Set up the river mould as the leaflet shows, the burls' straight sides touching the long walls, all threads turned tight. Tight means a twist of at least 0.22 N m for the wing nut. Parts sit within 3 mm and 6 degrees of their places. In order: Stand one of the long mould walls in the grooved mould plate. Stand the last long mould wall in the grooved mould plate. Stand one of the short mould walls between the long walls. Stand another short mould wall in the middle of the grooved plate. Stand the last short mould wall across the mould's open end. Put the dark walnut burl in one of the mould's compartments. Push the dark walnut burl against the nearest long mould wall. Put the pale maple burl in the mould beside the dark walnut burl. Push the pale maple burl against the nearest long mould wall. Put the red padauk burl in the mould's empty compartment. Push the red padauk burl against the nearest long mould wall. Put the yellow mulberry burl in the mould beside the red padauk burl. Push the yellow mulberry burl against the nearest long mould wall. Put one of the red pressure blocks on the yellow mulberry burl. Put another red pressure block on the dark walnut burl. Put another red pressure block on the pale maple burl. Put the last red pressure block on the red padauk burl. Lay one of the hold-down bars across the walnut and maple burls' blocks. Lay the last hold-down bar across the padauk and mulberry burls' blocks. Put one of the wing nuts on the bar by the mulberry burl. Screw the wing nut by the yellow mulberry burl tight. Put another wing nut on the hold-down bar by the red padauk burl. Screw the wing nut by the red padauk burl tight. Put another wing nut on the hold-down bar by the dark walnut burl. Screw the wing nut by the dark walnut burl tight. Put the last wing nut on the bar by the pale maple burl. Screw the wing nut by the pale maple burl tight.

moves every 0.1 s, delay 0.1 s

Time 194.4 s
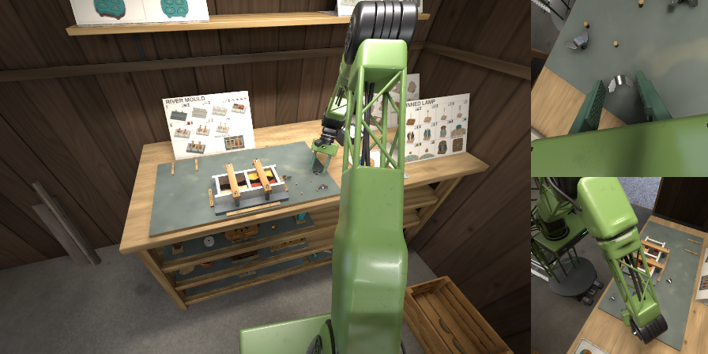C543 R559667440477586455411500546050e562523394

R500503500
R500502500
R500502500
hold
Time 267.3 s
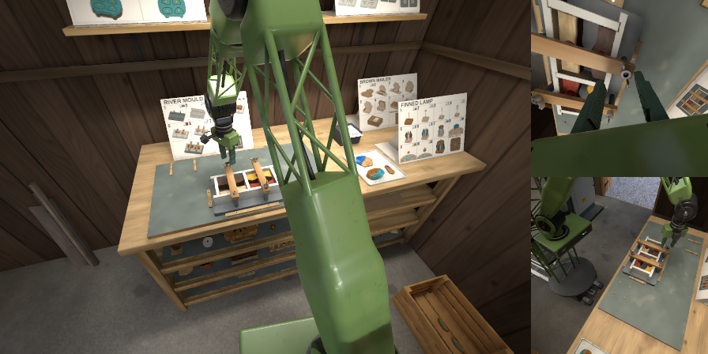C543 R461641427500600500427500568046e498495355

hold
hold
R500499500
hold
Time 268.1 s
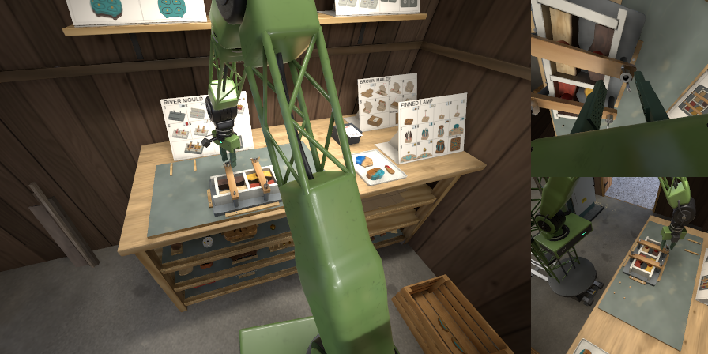C543 R462644428500600500427500568046e497496356

R519500503
R519500494
R512500483
R502500476
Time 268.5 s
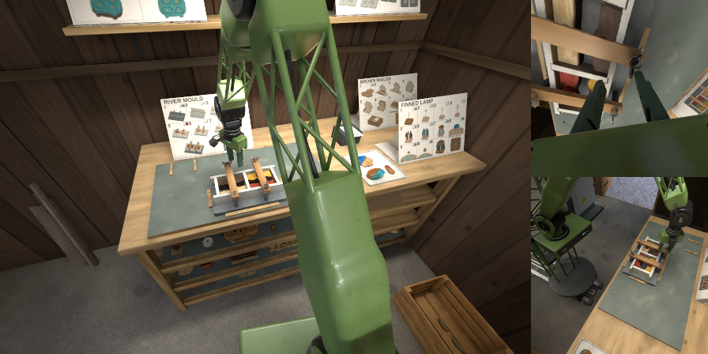C543 R469644427500600500427500568047e501495357

R489501476
R479500481
R476500493
R478500506
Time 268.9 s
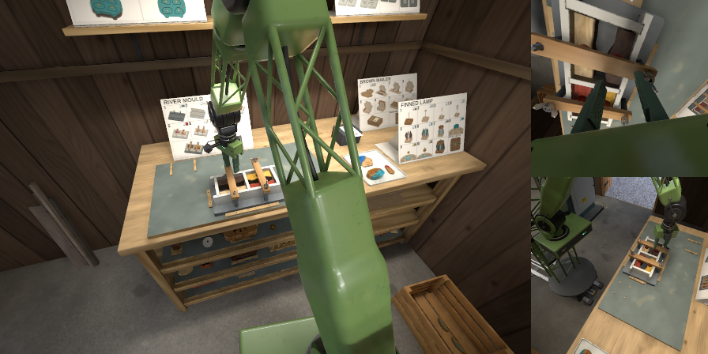C543 R464644419500600500427500568046e499493352

R487501517
R498500523
R510500524
R521501519
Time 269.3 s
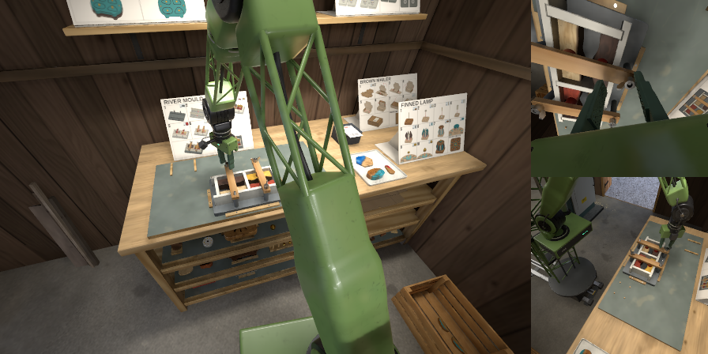C543 R460644426500600500427501568046e496496355

R524501508
R522500495
R512499483
R502500476
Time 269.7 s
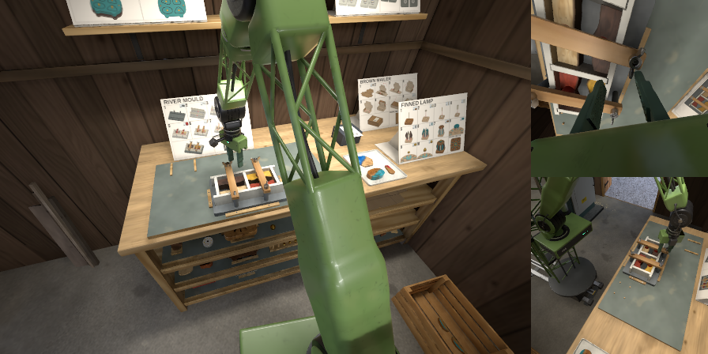C543 R469644427500600500427500568047e501496357

R490501476
R480500481
R476500492
R477500505
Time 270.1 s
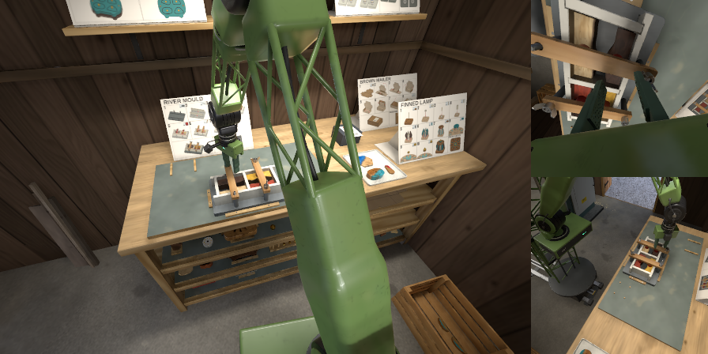C543 R464644419500600500427500568046e499493352

R487500517
R499500524
R511501524
R520501519
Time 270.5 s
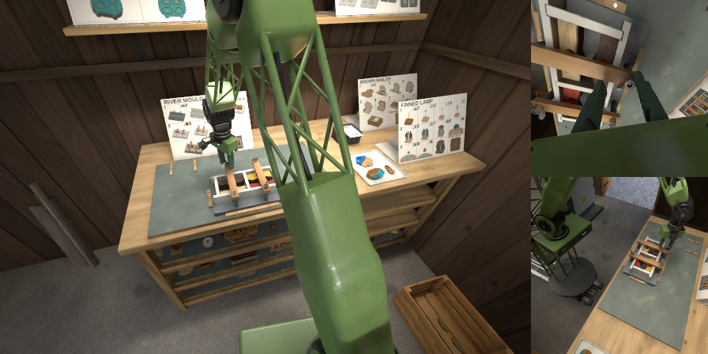C542 R461644426500600500427501568045e496496355

R524500508
R522500495
R513500483
R502500476
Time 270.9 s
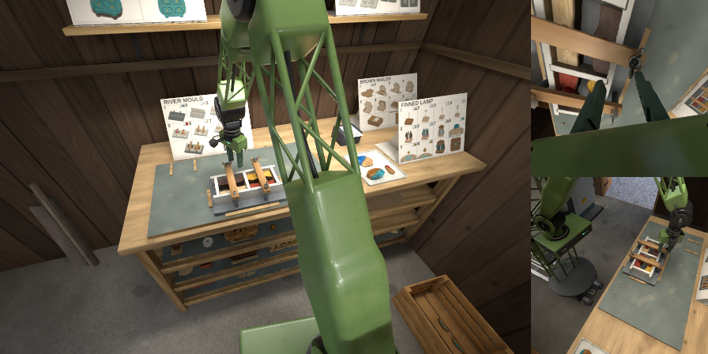C543 R469644427500600500427500568047e501496357

R490500476
R480500481
R476500492
R478500505
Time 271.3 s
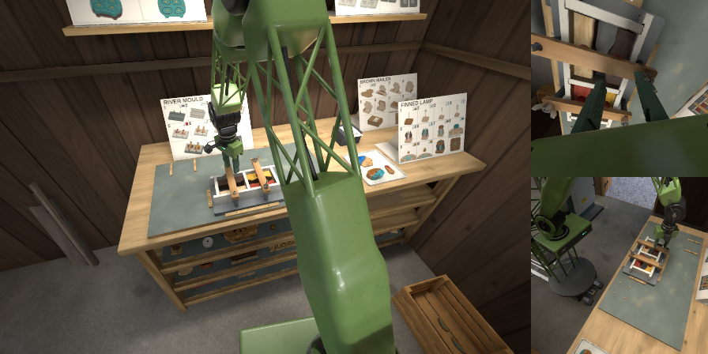C543 R464644419500600500427500568046e499493352

R487501517
R498501524
R510501524
R521500519
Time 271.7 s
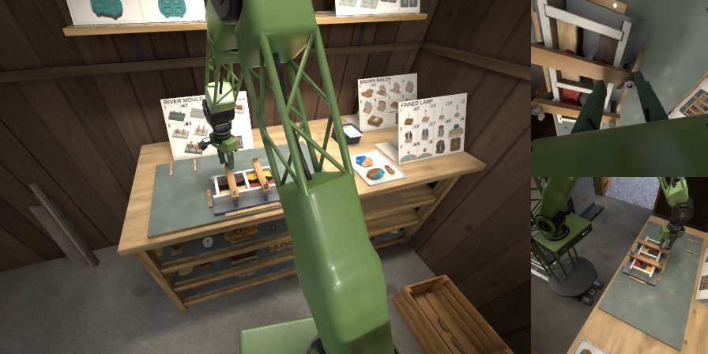C543 R460645426500600500427501568045e496496355

R525500508
R522500495
R512500483
R501500476
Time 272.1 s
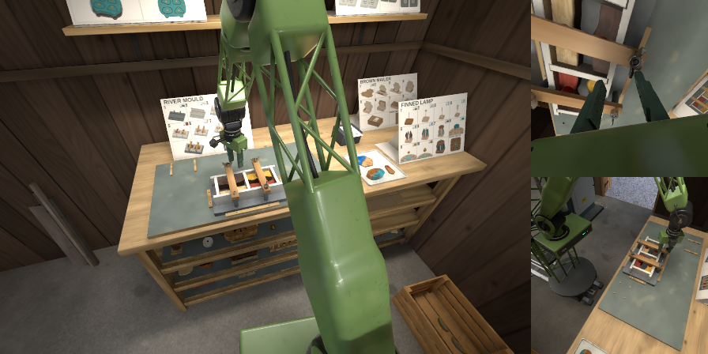C543 R469645427500600500427500568047e501496357

R490500476
R480500481
R476500493
R478500506
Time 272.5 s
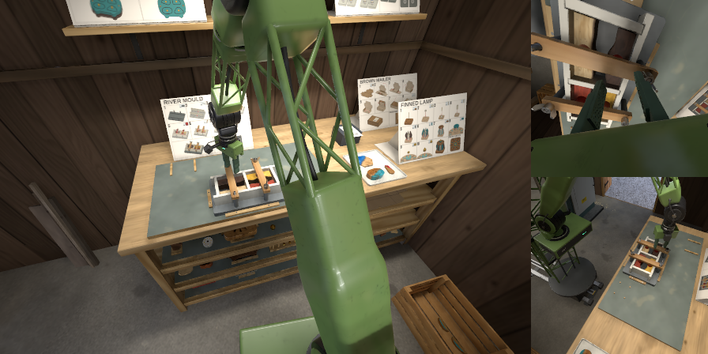C543 R464645419500600500427500568046e499493352

R487501516
R497501520
R503500518
R505500512
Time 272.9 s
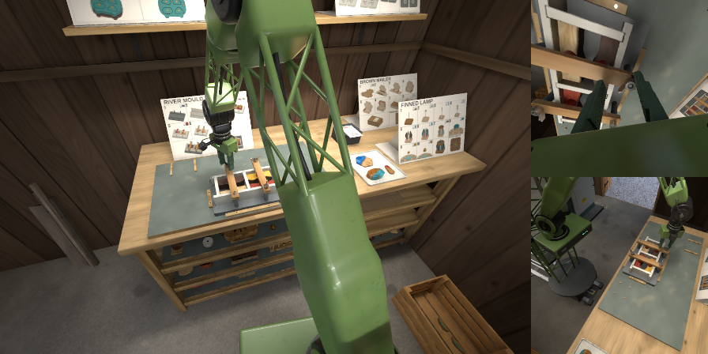C543 R460645425500600500427501568046e496496355

R503501507
R499504504
R496507504
R496510504
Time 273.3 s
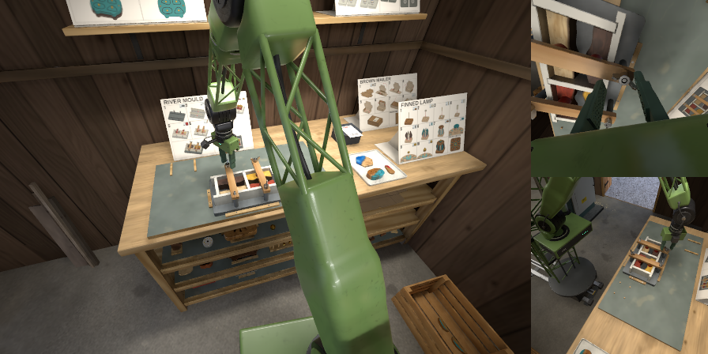C543 R460646428500600500427500568046e496498358

R497509503500500500460
R498504501500500500460
R499500500501500500460
R500499500501500500465
